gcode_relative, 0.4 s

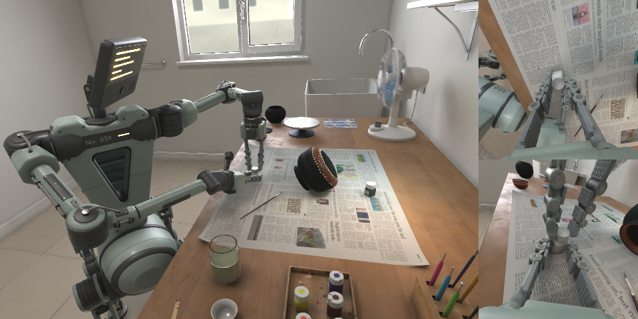R 268 437 779, -33 88 -34, 94 35 0, 29. L 265 446 822, 0 0 -100, 73 69 0, 26. Camera 1078 -85 1283, -79 45 -41, 52 85 -6

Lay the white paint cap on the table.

T1 G91 G1 X0.0 Y0.0 Z0.0 A0.0 B0.0 C0.0 S14.2
T2 G91 G1 X0.4 Y-0.9 Z5.5 A-0.1 B0.1 C1.6 S16.3
